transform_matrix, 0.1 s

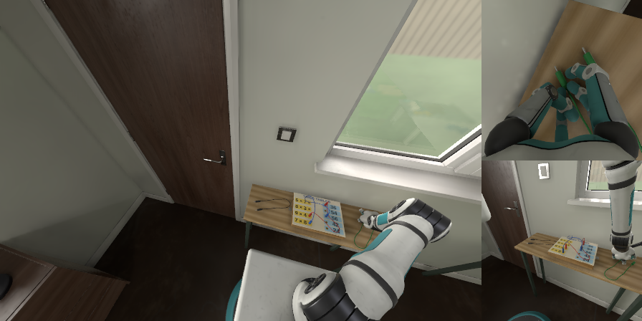R 624 -464 21, 56 -32 -77, -67 37 -64, 26, tips 0 28 100, 23 -8 146, 11 14 146, -11 14 146, -24 -7 146. Base. Camera 19 204 1017, 65 17 -74, 25 -97 0
matrix: -0.493 -0.670 0.555 0.624 -0.870 0.372 -0.323 -0.464 0.009 -0.642 -0.766 0.021; gripper: 0.026; thumb: 0.000 0.028 0.100; index: 0.023 -0.008 0.146; middle: 0.011 0.014 0.146; ring: -0.011 0.014 0.146; little: -0.024 -0.007 0.146
base: 0.000 0.000 0.000

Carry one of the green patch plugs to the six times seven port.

matrix: -0.492 -0.670 0.555 0.623 -0.870 0.373 -0.322 -0.464 0.009 -0.642 -0.767 0.020; gripper: 0.014; middle: 0.003 0.006 0.142; ring: -0.004 0.007 0.143; little: -0.023 -0.008 0.146
